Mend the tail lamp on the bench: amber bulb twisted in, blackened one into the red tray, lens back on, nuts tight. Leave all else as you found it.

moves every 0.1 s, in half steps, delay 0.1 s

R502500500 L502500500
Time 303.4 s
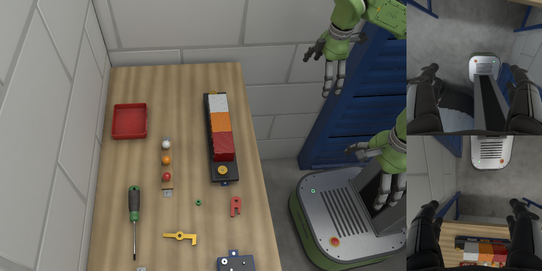C556 R586677421500600500519500402126t518426647i518574647m482574647r482426647e656641437 L597677337500600500481500598126t518574647i518426647m482426647r482574647e669642339

B503501500
B511503499
B522505498
B533507496
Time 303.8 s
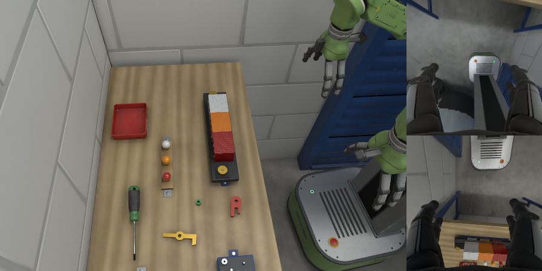C556 R584677421500600500519500402126t518426647i518574647m482574647r482426647e654641437 L596677337500600500481500598126t518574647i518426647m482426647r482574647e668642338

R488502495 B543510495
B551512495
B556513495
B558513494
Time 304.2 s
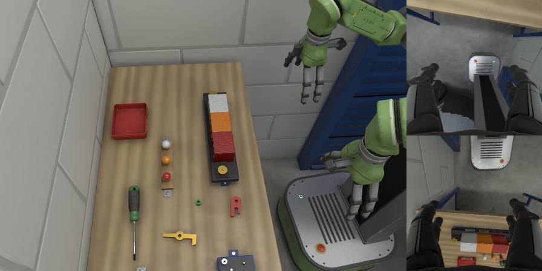C556 R566677414500600500518500402126t518426647i518574647m482574647r482426647e639641430 L577677330500600500482500598126t518574647i518426647m482426647r482574647e651642331

L502498500 B557513494
B555513494
B551512495
B545510495
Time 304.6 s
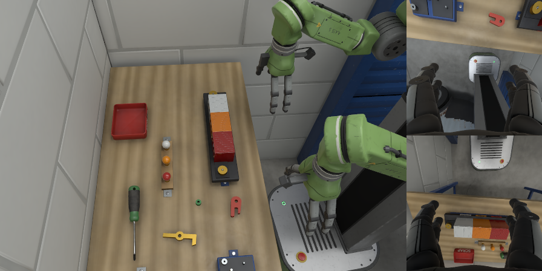C556 R544677406500600500516500401126t518426647i518574647m482574647r482426647e618641421 L553677321500600500484500599126t518574647i518426647m482426647r482574647e628642322

B536508496
B526506497
B514503499
hold
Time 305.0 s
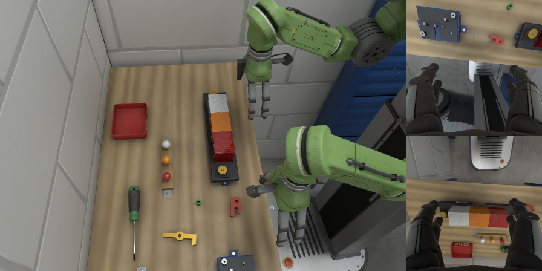C556 R531677401501600500515500401126t518426647i518574647m482574647r482426647e604641415 L539677316501600500485500599126t518574647i518426647m482426647r482574647e613642316

hold
hold
hold
hold
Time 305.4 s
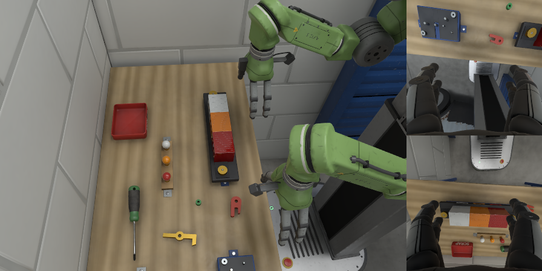C556 R533677402500600500515500401126t518426647i518574647m482574647r482426647e603641415 L541677317500600500485500599126t518574647i518426647m482426647r482574647e612642316

hold
hold
hold
hold
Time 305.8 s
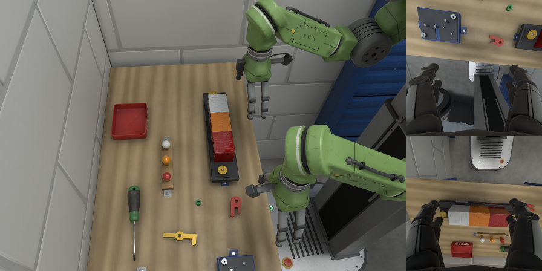C556 R531677401500600500515500401126t518426647i518574647m482574647r482426647e602641414 L539677316500600500485500599126t518574647i518426647m482426647r482574647e611642316

hold
R494502496500508500500t500502500i500498500m500498500r500502500 L497502508500496500500t500498500i500502500m500502500r500498500
R481508489500518500500t500508500i500492500m500492500r500508500 L489506515500492500500t500492500i500508500m500508500r500492500
R465514481500534500500t500512500i500488500m500488500r500512500 L478510524500486500500t500488500i500512500m500512500r500488500
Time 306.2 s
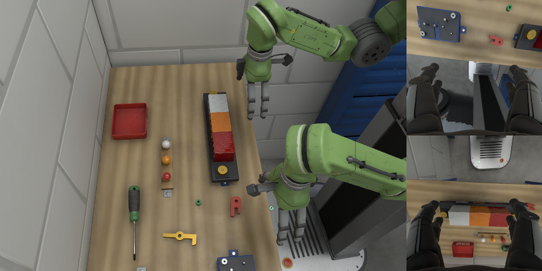C556 R531677401500600500512500401126t518427647i518572647m482572647r482428647e602641414 L539677318500600500483500599126t518573647i518427647m482427647r482573647e611642316

R455518479500548500500t500511500i500489500m500489500r500511500 L472512532500480500500t500489500i500511500m500511500r500489500
R451520484500558500500t500508499i500489499m500489499r500511499 L469512538500476500500t500491500i500511500m500511500r500489500e470508504
R452522493500560502500t500506500i500489500m500489500r500511500e455514491 L471512538500474500500t500494500i500511500m500511500r500489500e471506506
R458520505500560502500t500505500i500489500m500489500r500511500e480504497 L473512536500472502500t500496500i500511500m500511500r500489500e471508506
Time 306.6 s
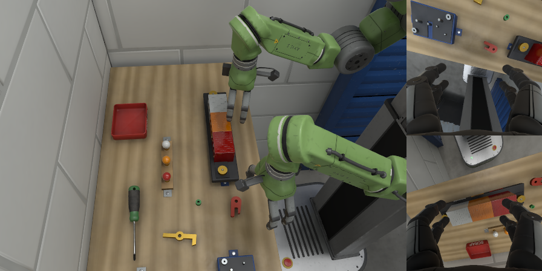C556 R521681397501600500477501403101t518441647i518558647m482558647r482442647e592646413 L533680324501600500469501595101t518559647i518441647m482441647r482559647e605644316

R463518515500562502500t500506500i500488500m500488500r500512500e488494499 L475512536502470502500t500495500i500511500m500511500r500489500e471510508
R472516528500562502500t500507500i500489500m500489500r500511500e490492499 L475512536502468502500t500493500i500511500m500511500r500489500e471510508
R477514534500562502500t500508500i500489500m500489500r500511500e494494502 L473512536500468502500t500492500i500511500m500511500r500489500e469508510
R483512541500560500500t500509500i500488500m500488500r500512500 L473512538500468500500t500492500i500512500m500512500r500488500e469506512
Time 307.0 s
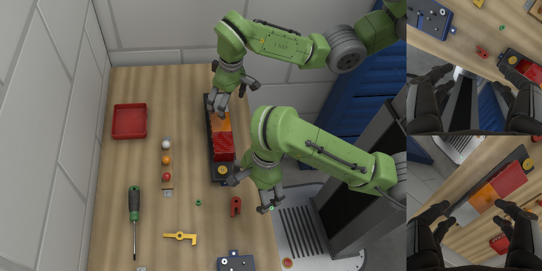C556 R514685401500600500437500422080t518448647i518544647m482544647r482456647e587645412 L527683332500600500448500586081t518552647i518455647m482455647r482545647e599645318

R489508543500560500500t500509500i500488500m500488500r500512500 L473514536500468500500t500491500i500512500m500512500r500488500
R493506544500562502500t500509500i500488500m500488500r500512500e496508502 L473514536502466502500t500491500i500512500m500512500r500488500e471506512
R497506544500562502500t500509500i500489500m500489500r500511500e502500502 L473512536502468502500t500491500i500512500m500512500r500488500e473500512
R499506544500560500500t500512500i500495500m500495500r500505500e502496502 L475512536500470502500t500490500i500505500m500505500r500495500e471500514
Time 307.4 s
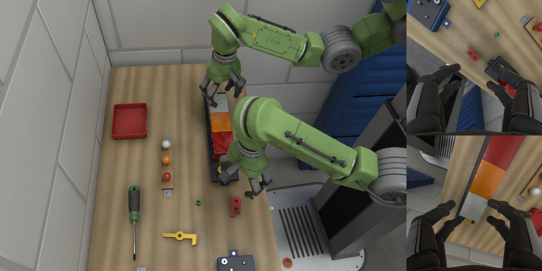C556 R511687410500600500410500456056t518459647i518531647m482531647r482469647e585645413 L521686340500600500430500571057t518541647i518468647m482468647r482532647e593647320

R499506546500560500500t500512500i500496500m500496500r500504500 L473512536500470502500t500488500i500505500m500505500r500495500
R497506548502560500500t500505500 L473512536502470500500t500488500
R494508550502562500500t500508498i500484496m500484496r500516496 L471512534502472500500t500492498i500516496m500515496r500484496
R494508554502560500500t500502500i500499500m500499500r500501500 L473516534500476502500t500498500i500501500m500501500r500499500
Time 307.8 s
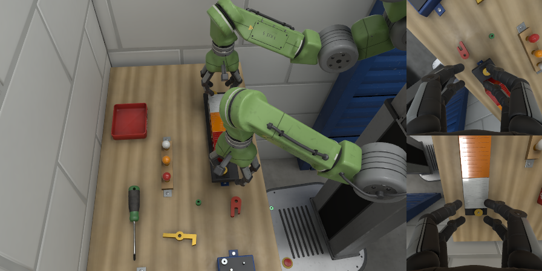C556 R510689420500600500400500499039t518470647i518526647m482526647r482474647e584646414 L515689347501600500416501555037t518528647i518474647m482474647r482526647e586648323

R496510556500558500500t500506499i500493498m500493498r500507498 L476522532500480502500t500499500
R498524556500552500500t500501501i500507502m500507502r500493502 L482532527500488502500
R498538552502540502500i500505501m500505501r500495501 L489540517502494502500
R500542532502522502500 L495538508t500499500m500499500r500501500
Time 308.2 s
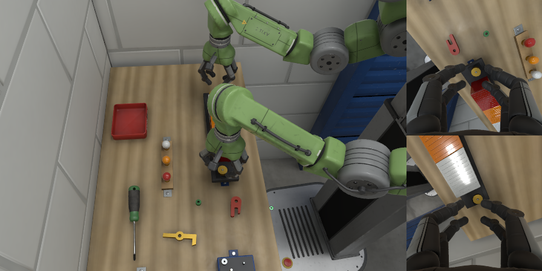C556 R509693432501600499407501538030t518475646i518521646m482521646r482479646e582650416 L510695354500600499410501544034t518526647i518476647m482476647r482524647e580650327

R501536512 L500528500
R502520500 L504512498500500500500
Re494516502
L502498498
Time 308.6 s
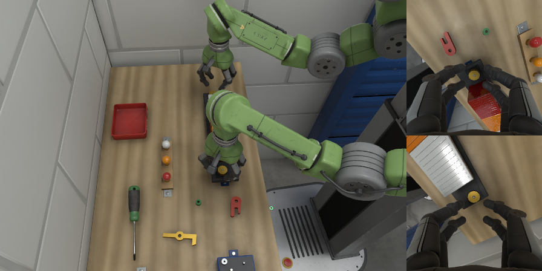C556 R508700435500600500410500544034t518475647i518525647m482525647r482475647e582654417 L510700354500600500410500543034t518525647i518475647m482475647r482525647e580653327

L502500498
R502500498 L502502498
R502508498 L502510498
R502518498 L500518498
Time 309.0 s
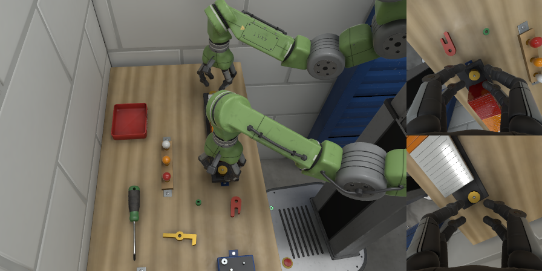C556 R509700435500600500410500543034t518475647i518525647m482525647r482475647e582655416 L510700354500600500410500544034t518525647i518475647m482475647r482525647e580653327

R500530498 L500530498
R500536498 L500538498
R502534496 L502534498
R502524498t500503500i500497500m500497500r500503500 L502524498t500497500i500503500m500503500r500497500
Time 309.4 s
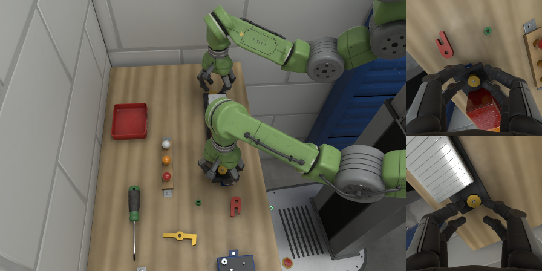C556 R508707435500600500410500543034t518475647i518525647m482525647r482475647e582658416 L509707354500600500410501544034t518525647i518475647m482475647r482525647e580656327

R504512498t500509500i500491500m500491500r500509500 L502512498t500492500i500509500m500509500r500491500
Rt500507500i500494500m500494500r500506500 Lt500495500i500503500m500503500r500497500
Rt500510496i500486495m500486495r500514495 Lt500490497i500515495m500515495r500485495
Rt500521490i500469484m500470485r500530485 Lt500480491i500530485m500531485r500469485
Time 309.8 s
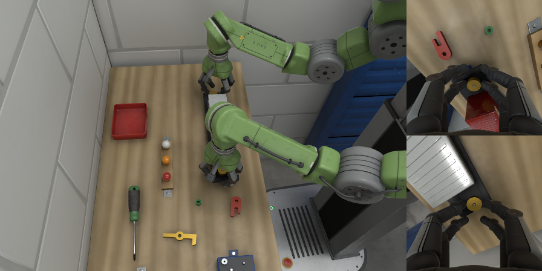C556 R509709434500600500410500543024t518481647i518521647m482519647r482481647e583659416 L509709354500600500410500543022t518519647i518480647m482480647r482520647e581657327

Rt500532482i500454470m500458472r500542472 Lt500470482i500543472m500544471r500455471
R500498500500498500500t500533481i500453468m500465475r500535475 L502496498500496500500t500474484i500535475m500546469r500454469
R500496500500482500500t500534480i500453468m500468477r500532477 L504496498500482500500t500482488i500524483m500543472r500457472
R498496500500466500500m500469478r500531478 L508496497500466500500t500488493i500516490m500536480r500464480
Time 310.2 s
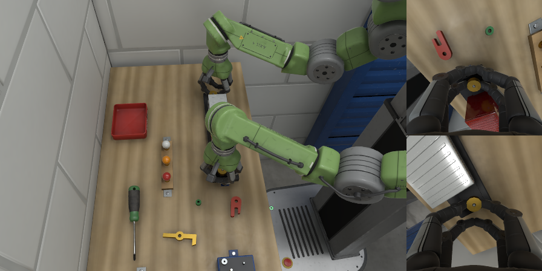C556 R508710435500600500409500542019t518483646i518518645m482505640r482495640e583659416 L510710354500600499409501541000t518507642i518498639m482483645r482518646e581657327

R496496500500456500500 L508496497500456502500t500495497i500507496m500527487r500472487
R496496500500454500500 L510496497500454500500t500502500i500499501m500518493r500481493
R494496500500454500500 L510496499502454500500t500508502i500489504m500509497r500491497
R494496500500454502500 L510498499502454500500t500512504i500484506m500503499r500497499
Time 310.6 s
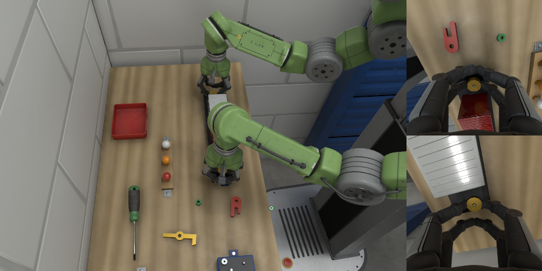C556 R507710435501600500401501512019t519483645i518518645m482505640r482495640e581658416 L511709354500600499401500512000t518510642i518497640m482482646r482518646e582658326

R496496498500454502500 L510498499500454500500t500504502i500494503m500512496r500489496
R496496498500456500500t500526487i500462479m500475485r500525485 L510498499500456500500t500493497i500509496m500522491r500479491
R498496498500472500500t500509497i500485495m500491496r500509496 L506498500500472500500t500493498i500508497m500516494r500484494
R502496498500492500500t500499500i500499500m500501500r500499500 L502498498500492500500t500503501i500496501m500505498r500495498
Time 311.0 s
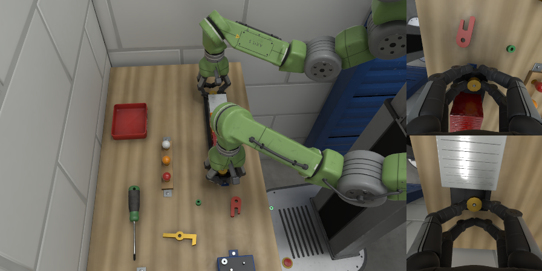C556 R506709435500600500402500481019t519483646i518518646m482505641r482495641e580657417 L512709354500600500402500480004t518512643i518492642m482482646r482519646e583659326

R504496498500514500500t500499500i500501500 L500496498500516500500t500512504i500484505m500497500r500503500
R504496498500528500500t500498499i500501499m500501499r500499499 L500496498500528500500i500484505m500496500r500504500
R486496497500524500500i500501499m500501499r500499499 L518496499500522500500t500506502r500503500
R470496500 L536498499m500498501
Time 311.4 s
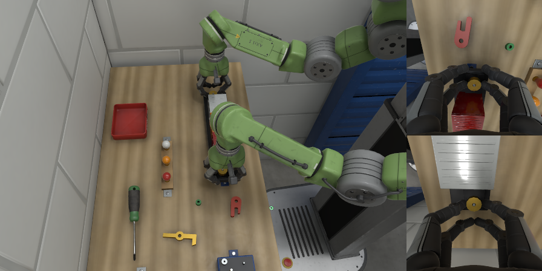C556 R506709435500600500400500491025t519479646i518520646m482507641r482493641e580657417 L512709354500600499400500491026t518522646i518480646m482479646r482522646e583659326

R471496510t500503499i500499500 L533500488i500499501r500499500
R486496523t500510498i500499500 L516502475r500491498
R510498529t500515497 L490504469m500501500r500484498
R532498522t500516496 L468502476r500482497
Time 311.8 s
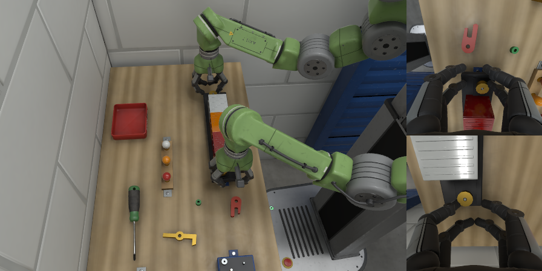C556 R502709438501600500400501493033t519471647i518520646m482508641r482492641e575657418 L516709351500600500400499492029t518523647i518478647m482477647r482532648e587660324

R548498507t500512497 L457498491r500486497
R549498489t500502500i500501500m500506502r500494502 L457498509r500498500
R535498464t500496502i500501501m500510504r500490504 L471498534r500503501
R516500443t500494502i500499500m500510504r500490504 L490498553
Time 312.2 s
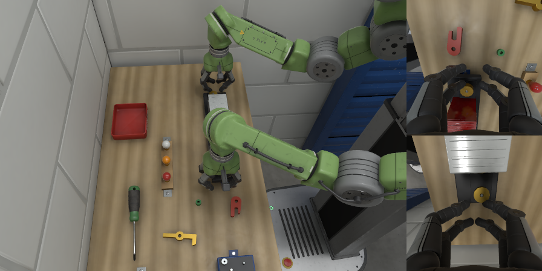C556 R510708439500600501400500494026t519484644i518526647m482510641r482490641e583658417 L508709350501600499400501493029t518523647i518478647m482472648r482518646e580658325

R492504441i500489498 L512498553502500502500m500513498
R471504462i500482497 L532498532m500517497
R457500487i500486497 L548498507m500512497r500501500
R457498507i500497499m500502501r500498501 L549498489m500502500
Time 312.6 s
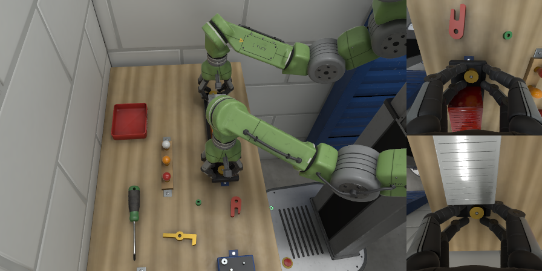C556 R506709430501600501400501494026t519479646i518521646m482518645r482482645e582658416 L511709359500600500400500493029t518523647i518478647m482479646r482521647e580658328

R471496534t500499500i500502500m500503501r500497501 L537498463m500498501
R490496553t500501500i500504501 L516500445
R512496557 L492504443m500498500r500489498
R529498538t498514498 L470502466r500483497
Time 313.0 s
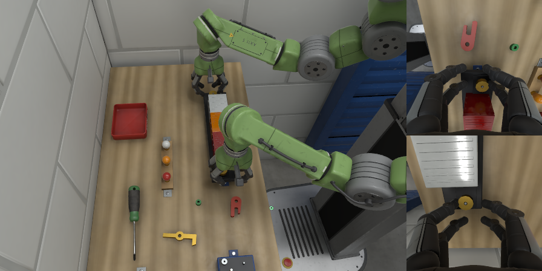C556 R502709437501600500400501494036t520469648i518521646m482520646r482480646e576657418 L516708351499600500400499493029t518523647i518478647m482479647r482534649e587660325

R545500511t499511498 L455500491m500499500r500486497
R547500489t499502500r500499501 L455500511r500497499
R535498464t500499500m500501501 L469498534r500501500
R516498445t500497501 L490496553r500504501
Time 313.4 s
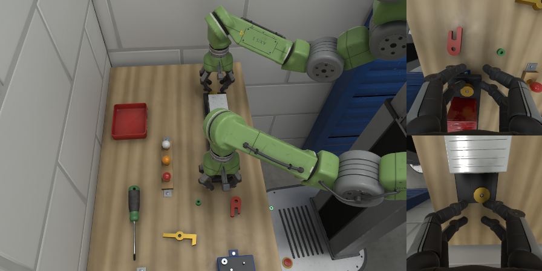C556 R510708439500600501400500493030t518481646i518527647m482521646r482479646e582658417 L508709350501600499400501493029t518523647i518478647m482471648r482519646e581658325

R494502441i500489498 L512498551m500513498
R471502464i500483497 L532498532m500517497
R457500489i500487497 L547498509m500512497
R455498509i500497500 L551498490m500502500
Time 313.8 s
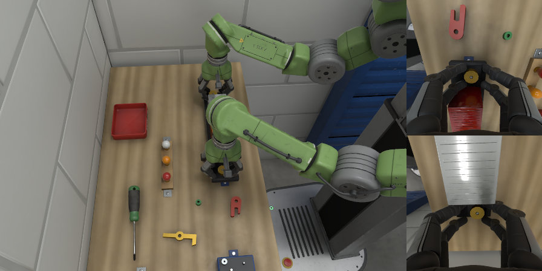C556 R506709430500600501400501493027t518478647i518522646m482522647r482478647e582659416 L511709359500600500400500493029t518523647i518478647m482479646r482522647e580658328

R471498534i500501501 L535500462m500498501
R490496553t500501499i500503501 L514500445
R512496555t498508498e505494510 L492504445r500488498
R529498536t498514497e526498502 L472502466r500483497
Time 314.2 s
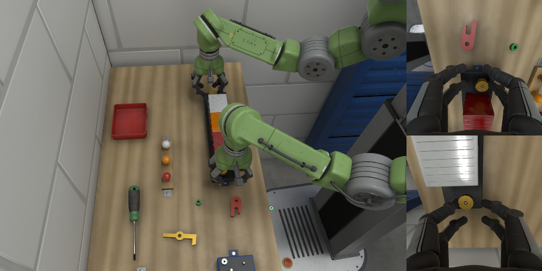C556 R502709437501600500400501493036t519469648i518521647m482522647r482478647e576658418 L516708351499600500400499493029t518523647i518478647m482479647r482533648e587660325

R543498509t499510497e543502493 L455498491m500499500r500486497
R547500489t500502500e547504487 L455500509r500497499
R535498464t501498501 L471498534r500502500
R516500445 L490496553
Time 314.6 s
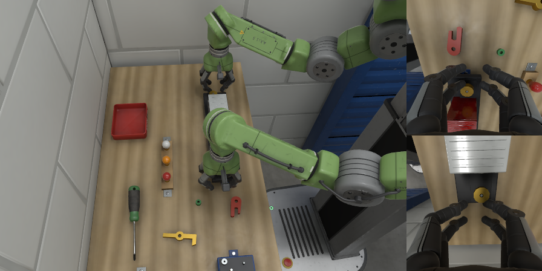C556 R510708439500600501400500494030t518481646i518527648m482522647r482478647e582658417 L508709350501600500400501493029t518523647i518478647m482471648r482519646e581658325

R494504443i500489498 L512498551m500513498r500503501
R473502462t500499500i500483497 L532498532m500516497
R457498487i500486497 L547500509m500512497
R455498507i500497499 L549498489m500502500
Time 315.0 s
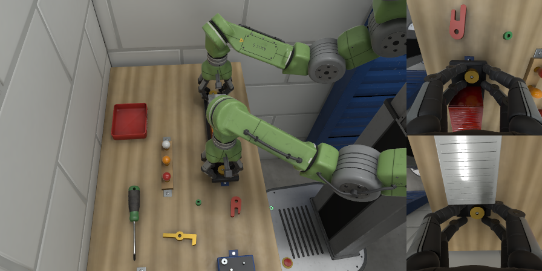C556 R507709430500600501400500493027t519478647i518522646m482522647r482478647e583658415 L511709359500600500400500493029t518523647i518478647m482479646r482522647e580658328

R469498534i500501500 L535498462m500498501
R490496553i500504501 L514500445
R512496555t498508498 L492504443r500489498
R529498536t498514497 L470502466r500483497
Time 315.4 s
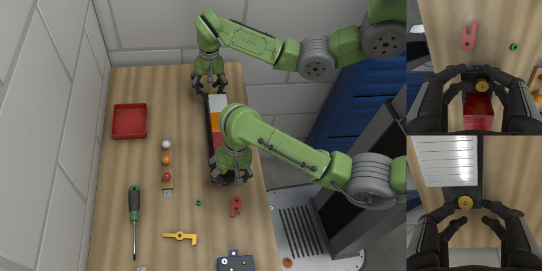C556 R502708437501600500400501493036t519469648i518521646m482522647r482478647e576657418 L516708351500600500400500493029t518523647i518478647m482479647r482534649e587659325

R545500511t499511497 L455498491r500486497
R549500491t500502500 L455498511r500497499
R535498464t500499501 L469498534r500501500
R516498443t500497501 L490496553r500503501
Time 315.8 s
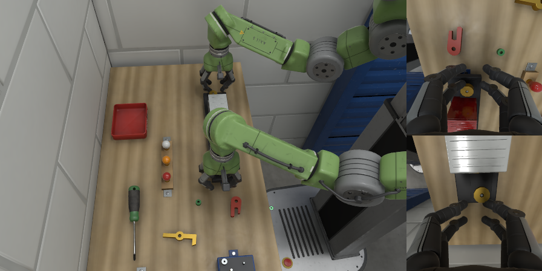C556 R510708439500600501400500493030t518481646i518527648m482522647r482478647e582658417 L508709350501600500400501493029t518523647i518478647m482471648r482519646e581658325

R492502441i500489498 L512498553m500513498
R475504462i500483497 L528498534m500516497
R477500482i500488497 L527500514m500511497r500501500
Ri500497499 Lm500502499
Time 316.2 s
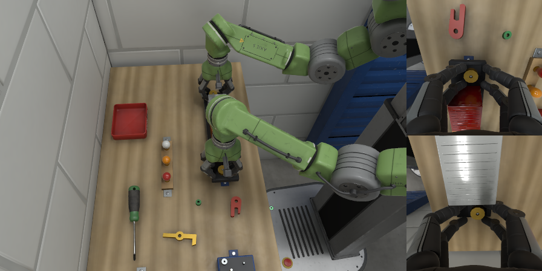C556 R507709430501600501400501493027t518478646i518521646m482522647r482478647e583659415 L511708359500600500400500493029t518523647i518478647m482479647r482521647e580657329

Ri500501500 L506498498m500498500
Ri500503501 Lm500497501
R500498500
hold
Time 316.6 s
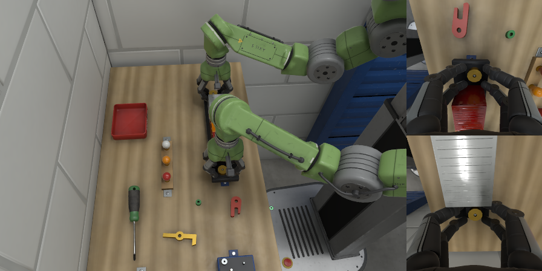C556 R507708429500600500400500493027t518478646i518521646m482522647r482478647e582659416 L511708359500600500400500493029t518523647i518478647m482479646r482522647e581658328

hold
hold
hold
R484498505 L523498492
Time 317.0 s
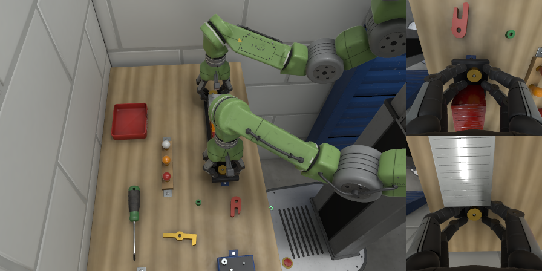C556 R506709429500600500400500493027t518478646i518522646m482522647r482478647e581659416 L511708359500600500400500493029t518523647i518478647m482478647r482522647e581658328

R465498516 L539498483
R469498536 L535498462
R488496551 L514500445
R512496555t499509499 L492504443r500488498
